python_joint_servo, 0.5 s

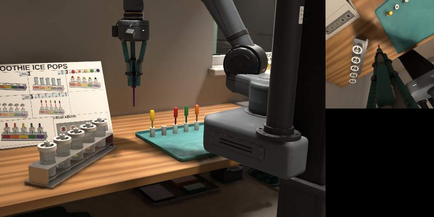R joints 21 -43 22 87 -24 85 -1, 550 81 229, -1 0 -100, -2 -100 0, 13. Torso joints 698. Base. Camera -497 865 445, 73 -64 -23, -65 -76 2
arm.servo_j([0.373, -0.754, 0.389, 1.518, -0.427, 1.475, -0.023])
arm.gripper.move(0.013)
torso.move(0.698)
base.move(0.000, 0.000, 0.000)

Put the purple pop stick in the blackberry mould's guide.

arm.servo_j([0.187, -0.872, 0.479, 1.408, -0.426, 1.495, 0.270])
arm.gripper.move(0.008)
